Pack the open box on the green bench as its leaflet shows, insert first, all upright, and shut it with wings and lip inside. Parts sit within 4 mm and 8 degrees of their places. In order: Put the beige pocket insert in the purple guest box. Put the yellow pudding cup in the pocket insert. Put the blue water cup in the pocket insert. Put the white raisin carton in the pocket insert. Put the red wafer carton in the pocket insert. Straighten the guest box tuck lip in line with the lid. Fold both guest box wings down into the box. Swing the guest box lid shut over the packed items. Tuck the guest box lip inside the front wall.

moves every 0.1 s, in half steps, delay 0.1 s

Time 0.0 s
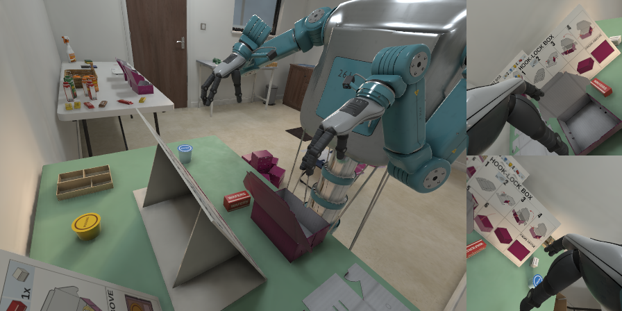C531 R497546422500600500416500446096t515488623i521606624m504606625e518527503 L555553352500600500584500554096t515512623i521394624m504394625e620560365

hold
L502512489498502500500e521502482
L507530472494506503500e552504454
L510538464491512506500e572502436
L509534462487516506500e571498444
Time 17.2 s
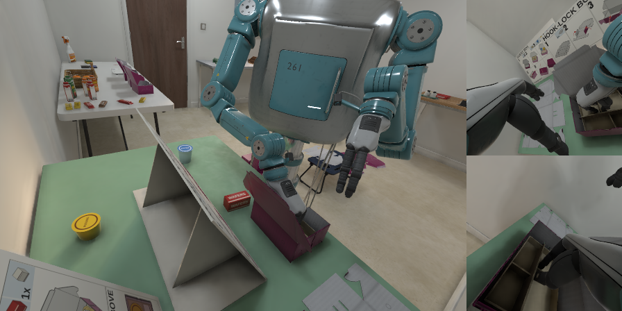C531 R547607355506600496547494412005t515532624i516559626m507544568e492550436 L568560350501599490552508585096t515512623i521394624m504394625e631560400

Rt500502500i500498500m500500502
Rm500500502
hold
Rm499500502
hold
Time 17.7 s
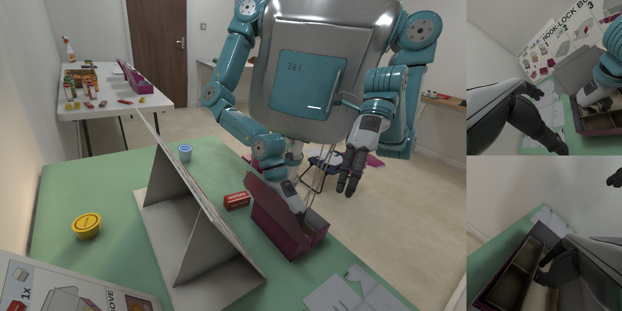C531 R547607355506600496547494412005t515533624i515562626m506544574e492550436 L568560350501599490552508585096t515512623i521394624m504394625e631560400

R500498500m500500501
R500488500
R498474500
R498456500e480490493
R498440500e478486492
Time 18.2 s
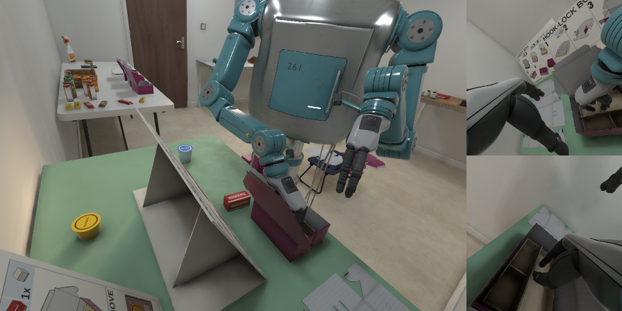C531 R547603355506600496546494412005t515533624i515562626m506544574e491550436 L568560350501599490552508585096t515512623i521394624m504394625e631560400

R498420502e478482490
R496408503498498498500e473480489
R482406503493496497500
R465410507493494497500
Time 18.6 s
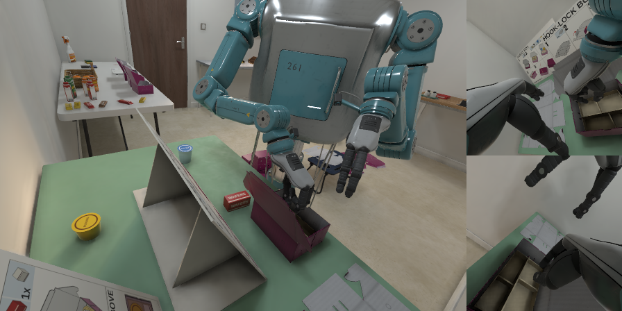C531 R546586355507600494547492412005t515533624i515562626m506544574e486546434 L568560350501599490552508585096t515512623i521394624m504394625e631560400

R453414511491492496500
R447422512489492496500
R455440510491494498500
R469458508496496499500
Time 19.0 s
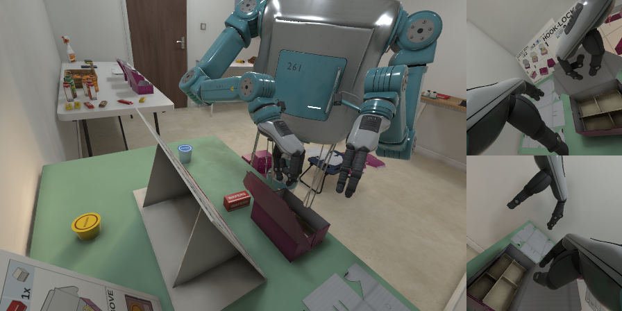C531 R536568357509599487551484416005t515533624i515562626m507544574e474541437 L568560350501599490552508585096t515512623i521394624m504394625e631560400

R484478503498496498500
hold
R500500500500500500500
R500500500
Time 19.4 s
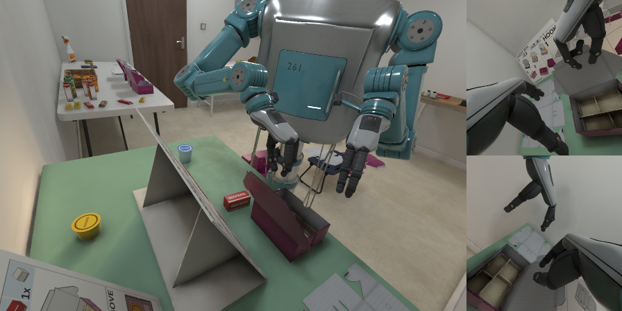C531 R533564358510598485553482417005t515533624i515562626m507544574e470539438 L568560350501599490552508585096t515512623i521394624m504394625e631560400

B500500501
B504496511
B510488528
B516481544
B519477553
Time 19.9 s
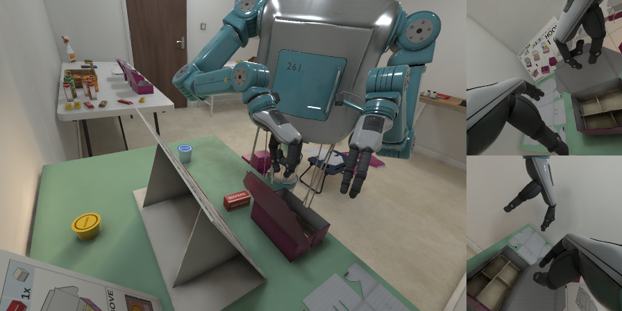C531 R535564356511598486556482419005t515533624i515562626m506544574e468539433 L570560349501599490548508587096t515512623i521394624m504394625e630560402

B519478552
B515483541
B508490523
hold
